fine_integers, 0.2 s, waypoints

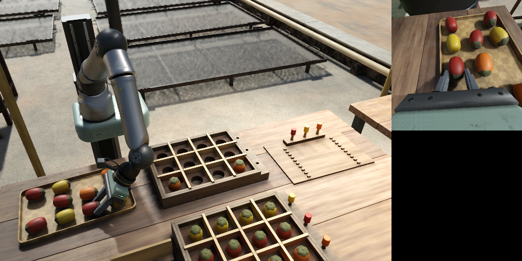R 578 -74 28, -2 -71 -71, -100 3 0, 36. Base. Camera 1307 -20 802, -75 29 -59, 37 93 -1
57760,-7439,2812,17322,-17779,7149,3630,0,0,0

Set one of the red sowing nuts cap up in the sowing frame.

57759,-7429,2812,17326,-17785,7153,3027,3,6,1
